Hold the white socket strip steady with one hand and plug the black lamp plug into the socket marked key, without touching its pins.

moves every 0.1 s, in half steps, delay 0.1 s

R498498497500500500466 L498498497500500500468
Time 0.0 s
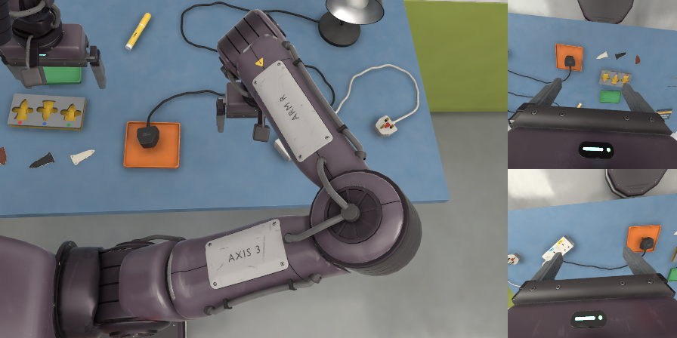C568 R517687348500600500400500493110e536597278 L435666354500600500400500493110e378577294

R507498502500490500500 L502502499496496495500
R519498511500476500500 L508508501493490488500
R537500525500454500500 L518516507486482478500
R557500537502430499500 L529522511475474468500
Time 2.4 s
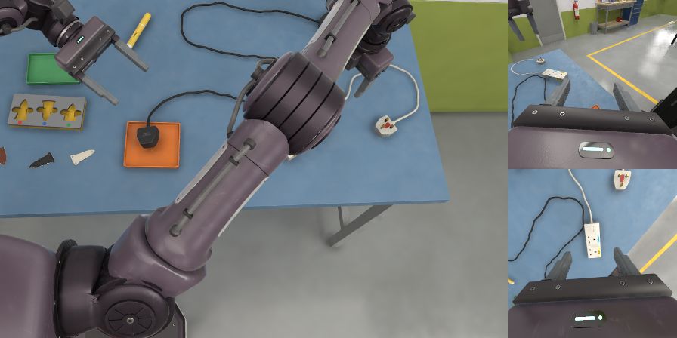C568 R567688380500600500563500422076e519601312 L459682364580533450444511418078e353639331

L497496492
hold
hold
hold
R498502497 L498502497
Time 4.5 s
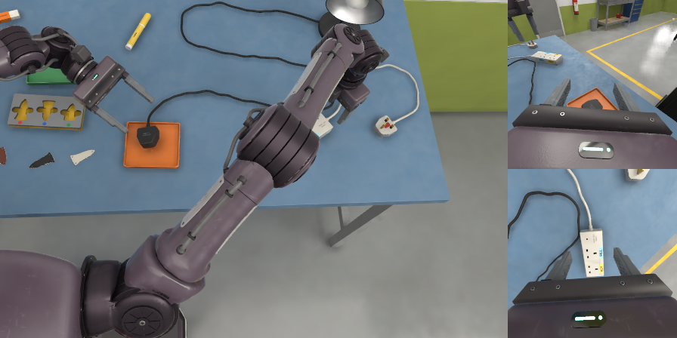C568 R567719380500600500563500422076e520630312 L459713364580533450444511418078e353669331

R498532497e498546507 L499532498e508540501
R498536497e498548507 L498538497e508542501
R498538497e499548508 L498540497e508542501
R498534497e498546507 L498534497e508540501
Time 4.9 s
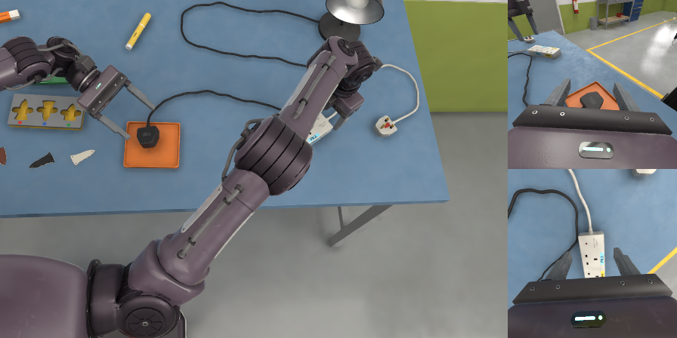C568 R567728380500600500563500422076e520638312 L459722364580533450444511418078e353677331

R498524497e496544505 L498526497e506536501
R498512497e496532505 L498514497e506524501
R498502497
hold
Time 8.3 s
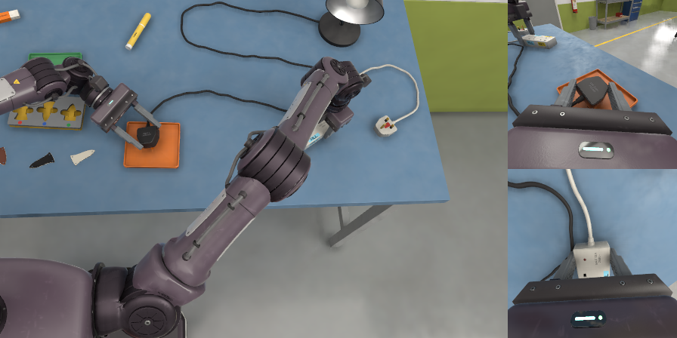C568 R567744381500600501563500422058e522650313 L463736363580532449443512419056e357689332

hold
hold
R481496492 L508478494500498503500
R462496487500498500500 L522454493499494506500
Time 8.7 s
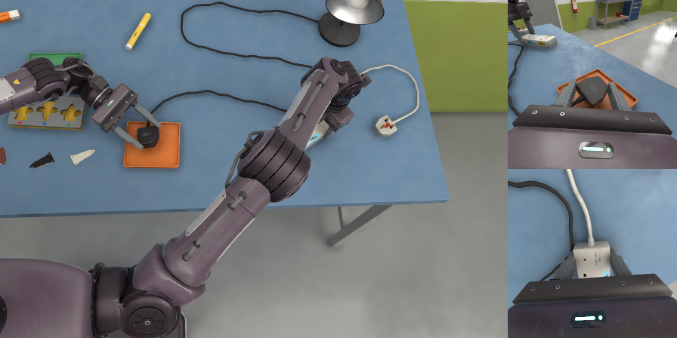C568 R567743380500600500563500422058e522650313 L463736363580532449443511418056e357689332

R441492480500496500500 L557438489501480512500
R429494474500494500500e503478478 L591438483499464518500
R426496474500494500500e512488476 L614452477499454521500
R430498475498494501500e516496478 L625470479499452521500
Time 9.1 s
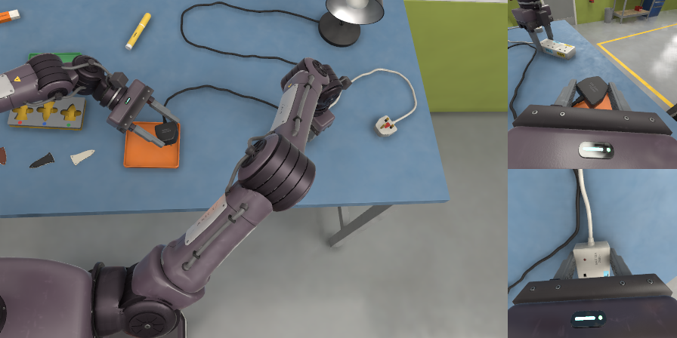C568 R555743377501600501565500424058e522644307 L475725361583539461455506411056e357684332

R433496479498494501500e514498482 L627490480498452520500
R433498479498494501500 L618504482498452517500
R436498479 L596514484500456513500
R441498480500496500500e513506490 L571520488501466507500
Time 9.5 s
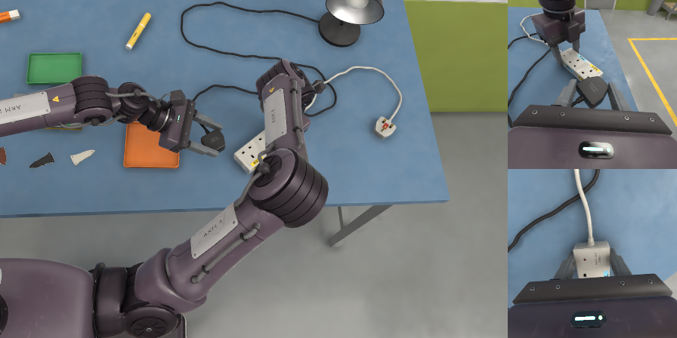C568 R541743373501600501568500427058e525642301 L502723356585552490489500401056e373681331

R454498483e515512493 L545518490500480503500
R470498488498498501500 L524516494501490502500
R485498494498498501500 L508508497
R493496498
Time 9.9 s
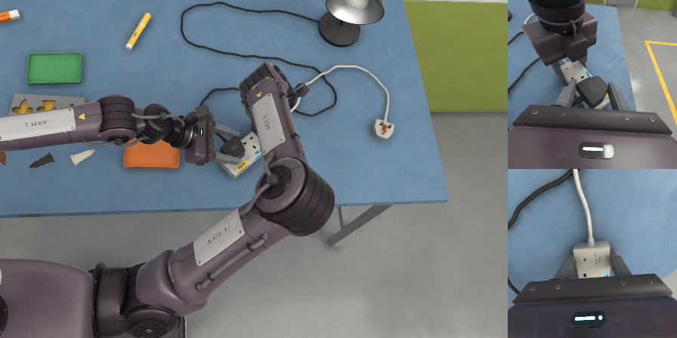C568 R531744369501600500570500428058e527642298 L514727355583556505506500400056e383682329

hold
L499498496
hold
hold
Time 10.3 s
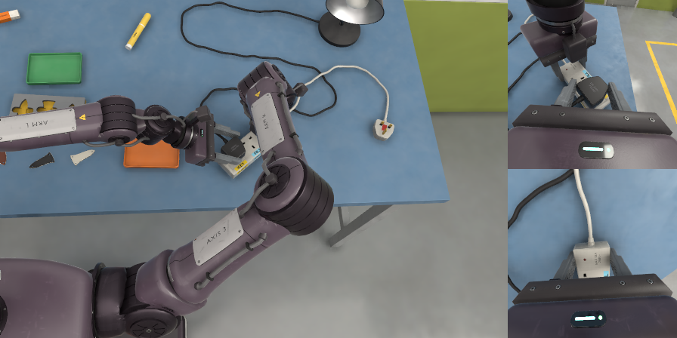C568 R530743370501600500570500429058e527642298 L514727355583556505506500400056e383682329

hold
R499498498
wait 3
L498502497499500498500
L496506498
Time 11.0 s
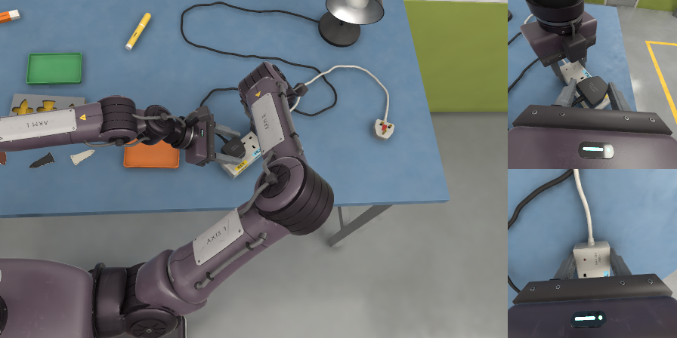C568 R531744370501600500570500429058e527642298 L514727355583556505506500400056e383682329

L496508498
L498506497
L498506497
L498506497
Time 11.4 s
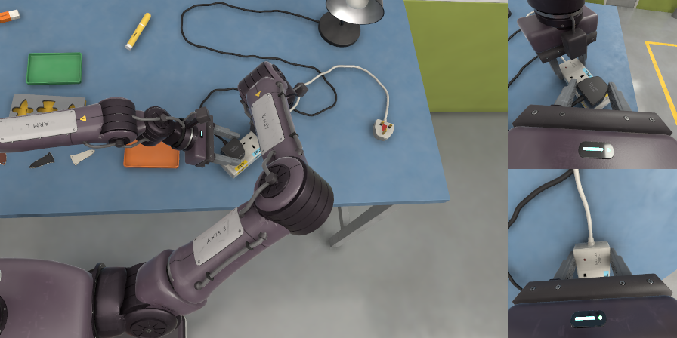C568 R531744370501600500570500429058e527642298 L514729355583555505507499400056e383684329

L499508498
L499510498
L498506497
hold
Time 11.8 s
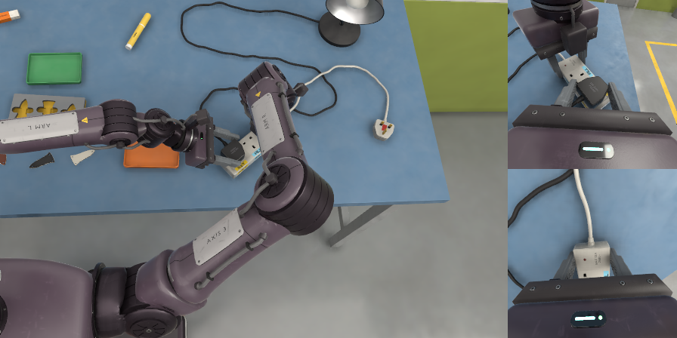C568 R531744370501600500570500429058e527642298 L514732355583555505506499400056e383685329

hold
L498510497
L496518498500500503500
L495522496501500504500
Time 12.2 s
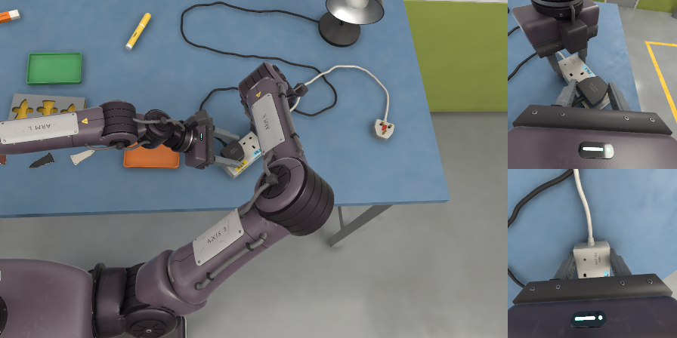C568 R531744370501600501570500429058e527642298 L514733355583555505507499400056e383685329

L495528496
L493532498499500506500
R498496497 L490536497498500507500
L490538497499500508500
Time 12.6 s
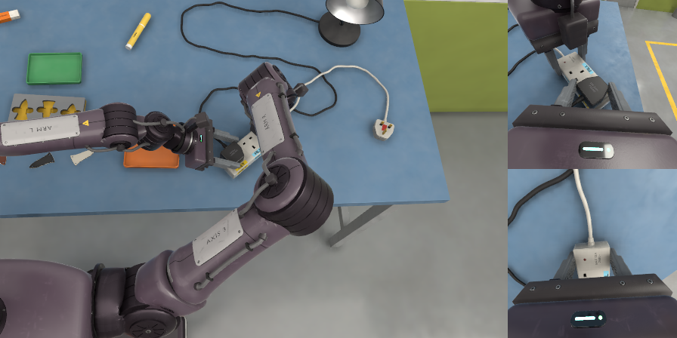C568 R531744370500600501570500429058e527642299 L514734355584555505506499400056e383687329

L490542497
L490540497497500510500
L490536497
hold
hold
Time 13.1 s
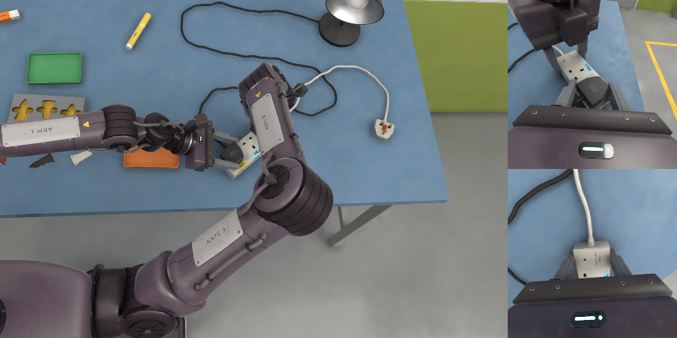C568 R531744369500600501570500429058e527642299 L514736354584554505506500400056e383688329

L493526498499500508500
L496518498501500507500
L498510497501500504500
L499502498
L499498498501500502500
L500496497
hold
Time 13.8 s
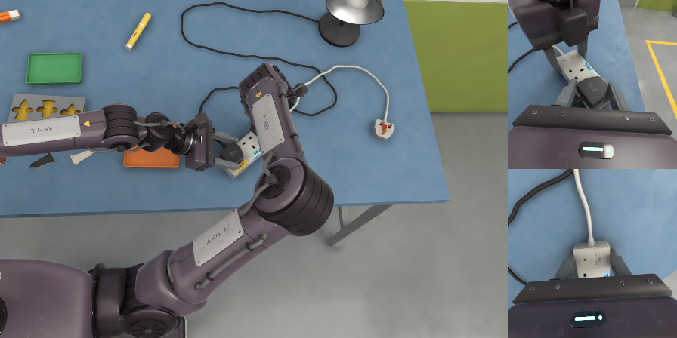C568 R531744370500600501570500429058e527642298 L514736355583555505506500400056e383687329

hold
L498498497
L498500497500500500516
L499502498
hold
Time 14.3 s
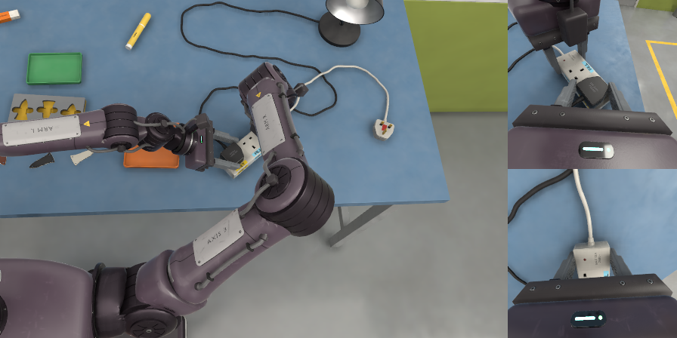C568 R531744370500600500570500429058e527642298 L514736354583555505507499400056e383687329

L499500498501500502500
hold
L498500497
L495496496
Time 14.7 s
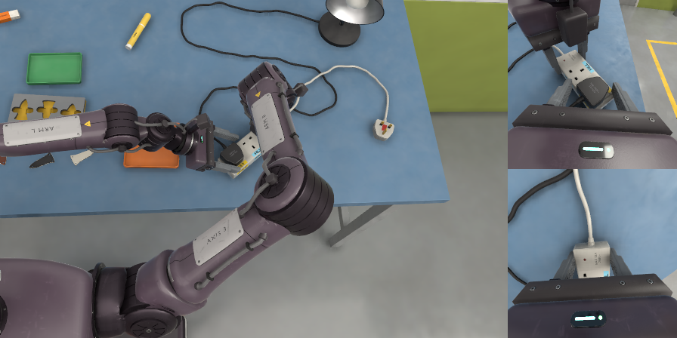C568 R531744370501600500570500429058e527642298 L514736355583555505507500400072e384687329

L489476496
R506496498 L478450494
R543496510500504500500 L456422489
R581496523500506500500 L441408485
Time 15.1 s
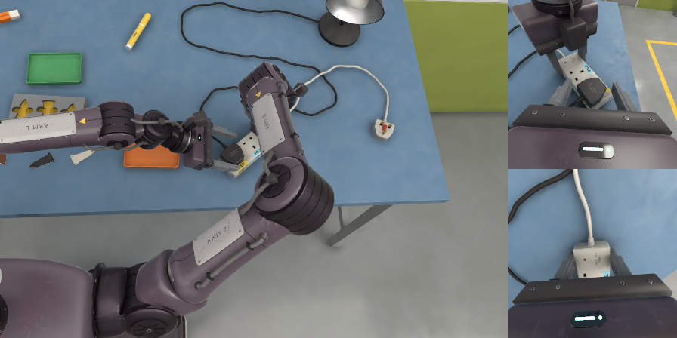C568 R531744370501600500570500429058e527642298 L512731354583555506507500400072e381684330

R604496530500506500500 L450426488
R613498531500508500500 L471456492
R600500528 L488480494
R580500522500504500500
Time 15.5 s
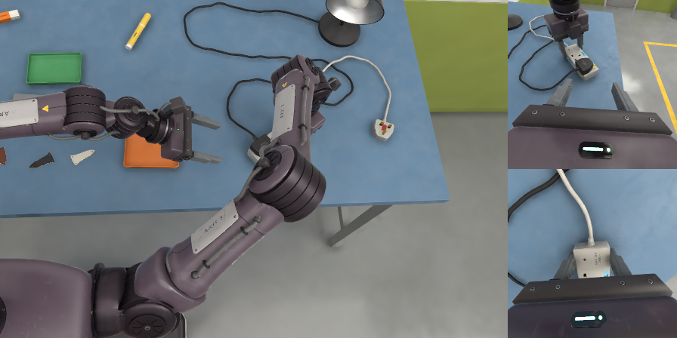C568 R549743375500600500567500426058e526647306 L502716352583555506507500400072e370676331

R553498512500504500500
R529498505500504497500
R512498499
hold
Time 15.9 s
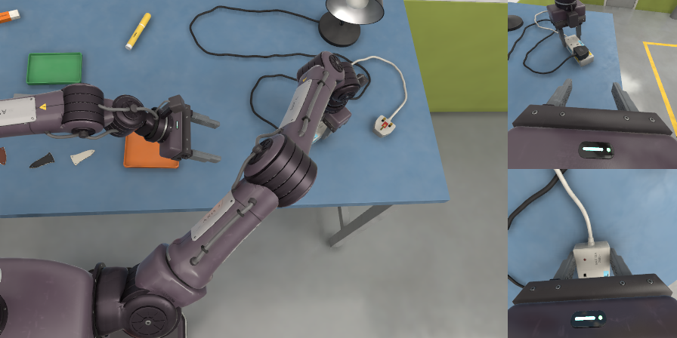C568 R565744380500600500565500424058e524653312 L502715352583556506507500400072e370676331

R499498498500500500500
hold
hold
R498498497500500500518
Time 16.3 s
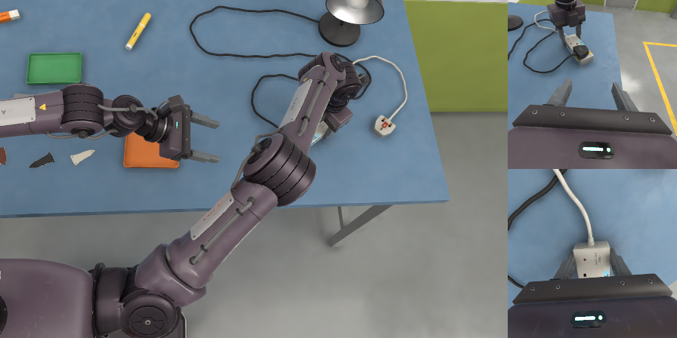C568 R566744380500600500565500424058e524653313 L502715352583556505507500400072e370676331

hold
hold
hold
hold
hold
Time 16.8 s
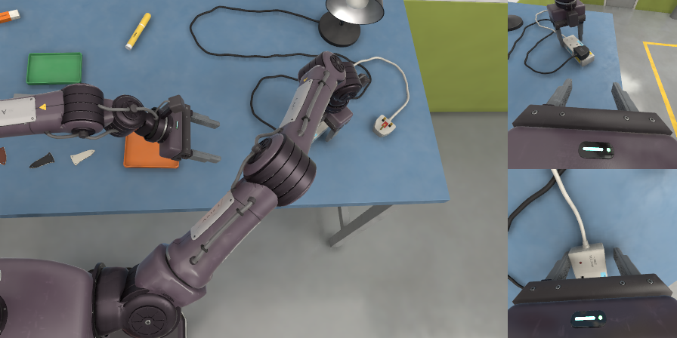C568 R566744380500600500565500424076e524653313 L502715352583556505507500400072e370676331

R498496497
R498486497
R496468495
R491442489
R487422483
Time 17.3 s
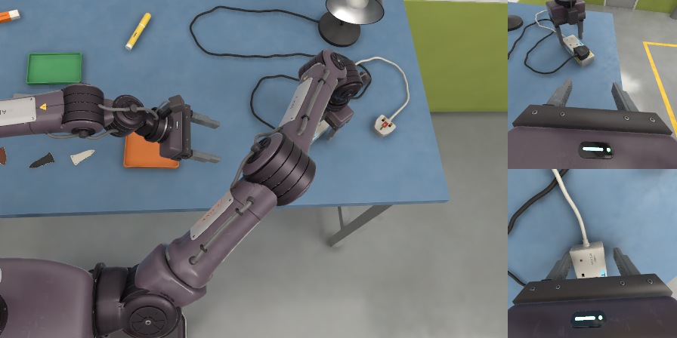C568 R566741380500600500565500424076e524652312 L502715352583556505507500400072e370676331

R484412479
R483414478
R485434481
R490458487
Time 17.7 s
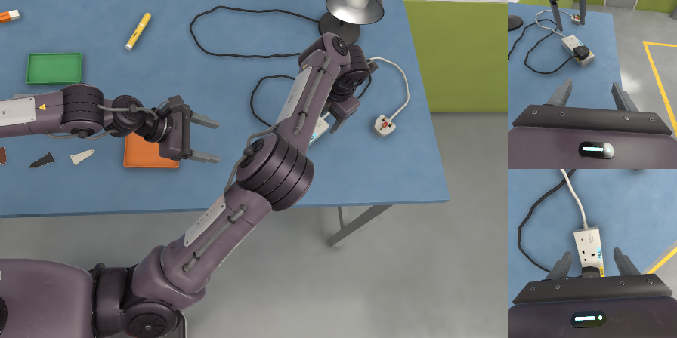C568 R563723376501600501565500424076e520641307 L502715352583555505507500400072e370676331

R495480494
hold
hold
hold
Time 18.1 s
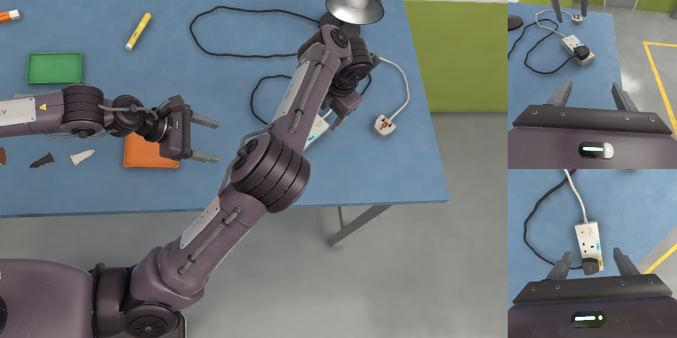C568 R562718375500600500565500424076e518639306 L502715352583556505507500400072e370676331

hold
hold
hold
hold
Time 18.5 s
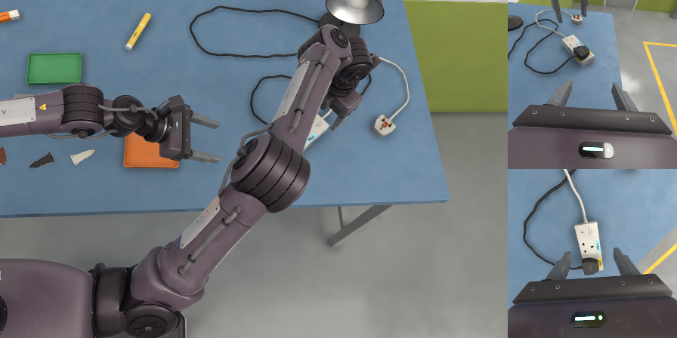C568 R562718375500600500565500424076e518639306 L502715352583555505507500400072e370676331

hold
hold
hold
hold
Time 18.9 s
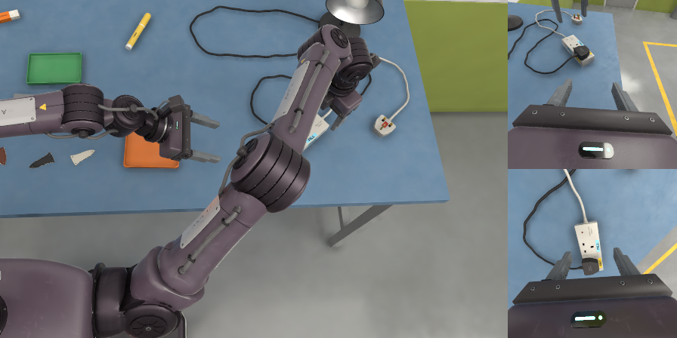C568 R562718375500600500565500424076e518639306 L502715352583556505507500400072e370676331

done
